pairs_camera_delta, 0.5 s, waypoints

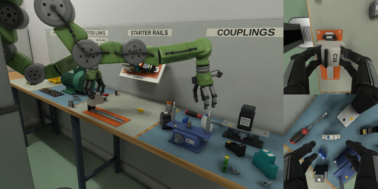R 301 37 864, 16 93 32, 16 30 -94, 75, tips 18 -45 147, 18 45 147, -18 45 147, -18 -45 147. L -278 -2 1070, -2 95 31, 65 -22 73, 38, tips 18 27 145, 18 -27 145, -18 -27 145, -18 26 145. Base. Camera 439, 1 -95 -30

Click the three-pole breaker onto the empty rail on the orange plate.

R: position x=+0 y=+0 z=+0 index index_x=+0 index_y=+0 index_z=+0 middle middle_x=+0 middle_y=+0 middle_z=+0 ring ring_x=+0 ring_y=+0 ring_z=+0 | L: position x=-1 y=+28 z=+4 rotation rx=-0.4 ry=-2.3 rz=-0.7 grip=-15 thumb thumb_x=+0 thumb_y=-40 thumb_z=-21 index index_x=+0 index_y=+54 index_z=-35 middle middle_x=+0 middle_y=+54 middle_z=-35 ring ring_x=+0 ring_y=-54 ring_z=-35 | base forward=+0 left=+0 turn_left=+0.0
